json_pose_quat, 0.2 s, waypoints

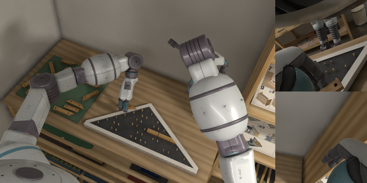R 716 60 568, 0 0 -100, 100 0 0, 119, tips 21 -14 152, 30 130 154, 6 130 155. L 637 428 87, -1 1 -100, 72 69 0, 19, tips 22 -38 153, 34 -77 154, 9 -76 155. Base. Camera 54 -342 1391, 41 48 -78, 78 -62 3
{"right": {"position": [0.716, 0.060, 0.568], "rotation": [0.001, -0.707, -0.707, -0.001], "gripper": 0.119, "thumb": [0.021, -0.014, 0.152], "index": [0.030, 0.130, 0.154], "middle": [0.006, 0.130, 0.155]}, "left": {"position": [0.637, 0.428, 0.087], "rotation": [0.008, -0.391, -0.920, -0.001], "gripper": 0.019, "thumb": [0.022, -0.038, 0.153], "index": [0.034, -0.077, 0.154], "middle": [0.009, -0.076, 0.155]}, "base": [0.000, 0.000, 0.000]}

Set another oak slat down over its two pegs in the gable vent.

{"right": {"position": [0.716, 0.061, 0.569], "rotation": [0.000, -0.708, -0.707, 0.000]}, "left": {"position": [0.684, 0.326, 0.077], "rotation": [0.009, -0.484, -0.875, -0.001], "gripper": 0.004, "thumb": [0.021, -0.042, 0.153], "index": [0.034, -0.076, 0.154], "middle": [0.009, -0.074, 0.154]}}
